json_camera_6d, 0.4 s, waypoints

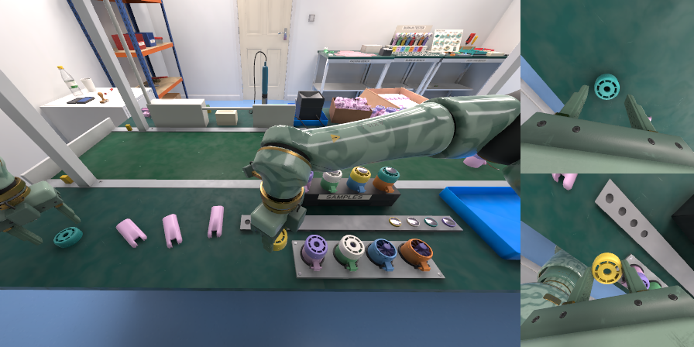R 35 135 379, 0 75 66, 60 -53 60, 50. L -524 142 445, 1 74 67, 65 -52 56, 66. Base. Head 0 42. Camera 457, 0 -74 -67
{"right": {"position": [0.035, 0.135, 0.379], "rotation": [-0.799, -0.395, 0.455, 0.602, -0.527, 0.600], "gripper": 0.050}, "left": {"position": [-0.524, 0.142, 0.445], "rotation": [-0.760, -0.431, 0.487, 0.650, -0.515, 0.559], "gripper": 0.066}, "base": [0.000, 0.000, 0.000], "head": [0.001, 0.734]}

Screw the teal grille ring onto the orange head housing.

{"right": {"position": [0.035, 0.136, 0.379], "rotation": [-0.796, -0.397, 0.457, 0.605, -0.526, 0.598], "gripper": 0.044}, "left": {"position": [-0.524, 0.167, 0.468], "rotation": [-0.759, -0.431, 0.487, 0.651, -0.515, 0.558], "gripper": 0.066}, "base": [0.000, 0.000, 0.000], "head": [0.003, 0.733]}
